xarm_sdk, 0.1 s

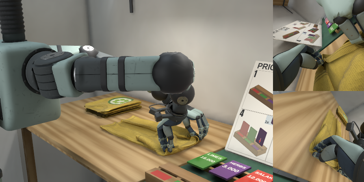R 400 -244 24, -3 -14 -99, 21 97 -14, 7, tips 11 30 104, 18 49 106, 4 50 106, -11 50 103. L 536 -243 24, 9 -27 -96, -28 92 -28, 2, tips 13 -35 103, 18 -50 106, 3 -50 105, -12 -50 103. Base. Camera -318 -1037 465, 59 77 -23, 78 -62 -5
right.set_servo_cartesian([399.8, -244.5, 23.9, -171.8, 0.1, 167.8])
right.set_gripper_position(72)
right.move_thumb(11.1, 30.2, 103.6)
right.move_index(18.0, 49.1, 106.1)
right.move_middle(3.6, 50.0, 105.8)
right.move_ring(-11.2, 49.7, 102.9)
left.set_servo_cartesian([535.9, -243.3, 24.5, -163.7, 0.2, -163.0])
left.set_gripper_position(24)
left.move_thumb(13.0, -34.9, 103.4)
left.move_index(18.0, -50.1, 105.9)
left.move_middle(3.5, -49.6, 104.9)
left.move_ring(-11.8, -49.9, 103.3)
base.move(0.0, 0.0, 0.0)

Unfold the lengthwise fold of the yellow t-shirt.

right.set_servo_cartesian([399.4, -244.9, 24.2, -170.9, 0.5, 167.8])
right.set_gripper_position(395)
right.move_thumb(12.7, 12.9, 103.9)
right.move_index(17.0, 65.0, 105.0)
right.move_middle(3.2, 63.3, 104.9)
right.move_ring(-10.6, 62.9, 102.2)
left.set_servo_cartesian([536.0, -244.4, 24.9, -163.3, 0.3, -162.2])
left.set_gripper_position(409)
left.move_thumb(13.0, -12.6, 103.6)
left.move_index(17.6, -65.0, 104.5)
left.move_middle(3.0, -64.2, 105.0)
left.move_ring(-10.6, -61.2, 102.1)
base.move(-0.1, 0.0, 0.0)
